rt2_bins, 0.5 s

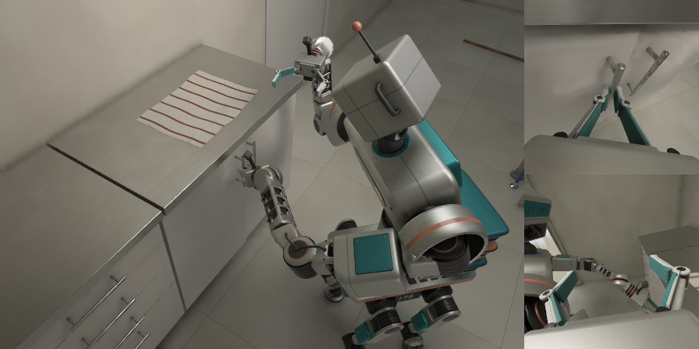R 340 -369 590, 59 81 -7, 81 -59 -4, 144. L 521 -395 218, 20 -80 -57, -97 -24 0, 11. Camera 689 759 1375, -14 -69 -71, -98 21 0

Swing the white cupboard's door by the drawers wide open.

0 128 128 128 128 128 128 0 89 201 128 128 128 107 255
